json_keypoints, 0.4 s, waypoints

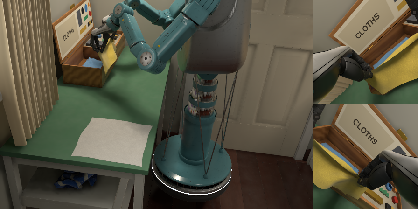R 519 -92 892, 4 0 -100, 100 2 4, 0, tips 16 32 124, 21 47 124, 5 46 125. L 515 94 893, 4 0 -100, -100 -2 -4, 0, tips 15 -38 125, 22 -51 126, 5 -51 125. Base. Camera 94 1509 1493, 8 -85 -52, -99 -14 7
{"right": {"points": [514.1, -92.4, 1012.2, 508.9, -92.4, 891.9, 528.9, -92.0, 892.7], "thumb": [15.9, 31.7, 124.3], "index": [20.6, 46.8, 124.4], "middle": [4.7, 45.9, 125.5]}, "left": {"points": [509.8, 94.2, 1012.5, 504.7, 94.3, 892.2, 524.7, 94.7, 893.0], "thumb": [15.4, -37.7, 125.4], "index": [21.9, -51.2, 125.9], "middle": [4.6, -51.4, 125.5]}, "base": [0.0, 0.0, 0.000]}

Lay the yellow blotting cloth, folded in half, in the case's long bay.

{"right": {"points": [574.9, -90.8, 918.3, 577.3, -91.0, 797.9, 597.2, -90.7, 800.0], "thumb": [16.0, 44.3, 120.7], "index": [20.0, 39.6, 121.4], "middle": [4.9, 41.7, 123.2]}, "left": {"points": [569.1, 95.6, 920.9, 571.6, 96.1, 800.5, 591.5, 96.5, 802.6], "thumb": [16.3, -56.1, 118.7], "index": [20.1, -39.3, 121.5], "middle": [4.7, -46.9, 123.4]}, "base": [-0.1, 0.3, 0.000]}
